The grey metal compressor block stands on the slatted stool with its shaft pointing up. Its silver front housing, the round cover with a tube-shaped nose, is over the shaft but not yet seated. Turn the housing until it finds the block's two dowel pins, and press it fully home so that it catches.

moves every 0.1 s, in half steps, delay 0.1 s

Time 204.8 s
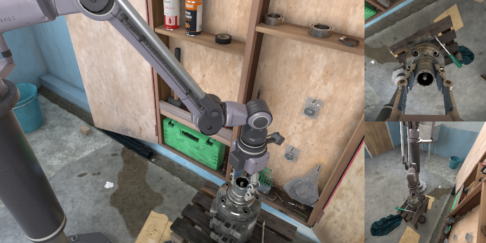C539 R541642357502600501547500412042

R500544500
R500548500
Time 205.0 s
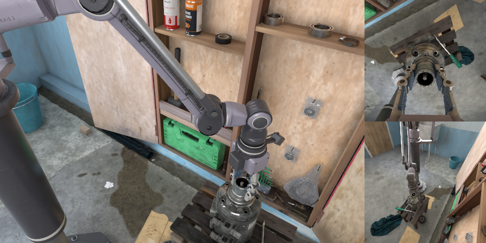C539 R541642357502600501547500412042

R500502500500500500500
hold
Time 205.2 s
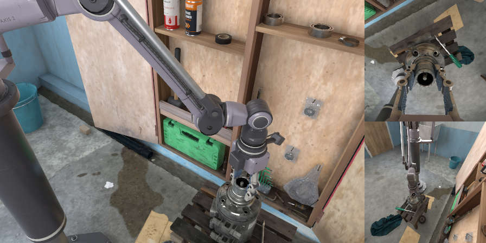C539 R541642357502600501547500412042

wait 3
R500498500
R500498500500498497500
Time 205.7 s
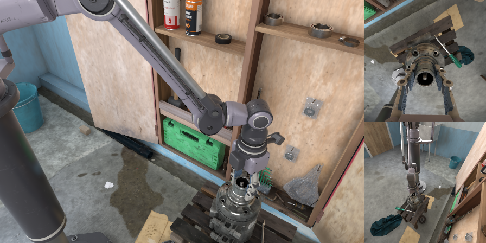C539 R541642357502600501547500412042

R500522500
R503548500
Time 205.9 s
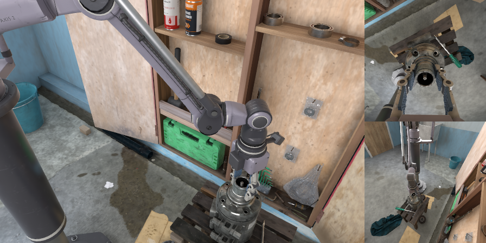C539 R541642357502600501547500412042

R501552499
R501500499500500500500
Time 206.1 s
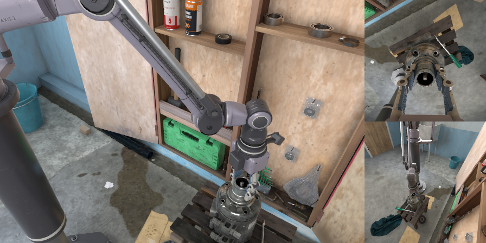C539 R541642357502600501547500412042

hold
hold
hold
